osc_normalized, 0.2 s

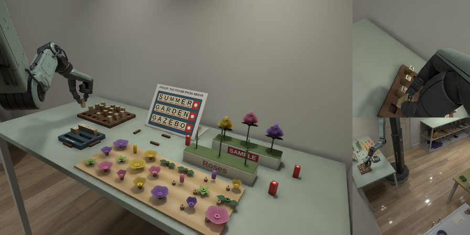R 167 599 92, 2 2 -100, 75 66 3, 2, tips 19 40 148, 21 70 150, 8 54 76, -13 52 67. Camera 351 -544 445, 22 90 -38, 97 -23 3

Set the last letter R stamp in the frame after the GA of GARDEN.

[0.003, -0.027, 0.019, 0.008, -0.005, 0.000, 1.00, 0.000, 0.000, 0.000, 0.000, 0.000, 0.000, 0.000, 0.000, 0.000, 0.000, 0.000, 0.000]
